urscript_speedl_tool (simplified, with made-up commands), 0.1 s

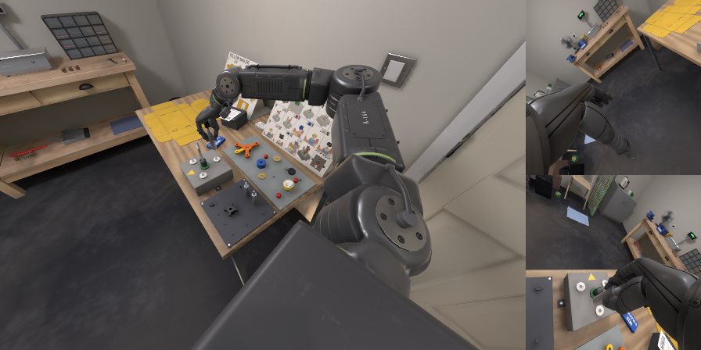R -177 363 490, 0 100 -1, -99 0 13, 11, tips 12 27 104, 20 49 106, 5 51 105, -8 36 47, -18 35 42. L -468 252 71, 0 100 0, 74 0 -67, 81, tips 13 10 103, 18 -89 104, 3 -90 105, -11 -90 102, -24 -88 86. Base. Head -48 49. Camera 593, 0 75 66, 100 0 0

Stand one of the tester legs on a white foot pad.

right: speedl(in_tool([-0.072, 0.207, -0.047, 0.00, 0.00, 0.00]), a=5)
right: rq_move(255)
right: set_thumb([0.000, 0.000, 0.000])
right: set_index([0.000, 0.000, 0.000])
right: set_middle([0.000, 0.000, 0.000])
right: set_ring([0.000, 0.000, 0.000])
right: set_little([0.000, 0.000, 0.000])
left: speedl(in_tool([0.000, 0.000, 0.000, 0.00, 0.00, 0.00]), a=5)
left: rq_move(0)
left: set_thumb([0.000, 0.000, 0.000])
left: set_index([0.000, 0.000, 0.000])
left: set_middle([0.000, 0.000, 0.000])
left: set_ring([0.000, 0.000, 0.000])
left: set_little([0.000, 0.000, 0.000])
set_base([0.000, 0.000, 0.00])
set_head([0.00, 0.00])
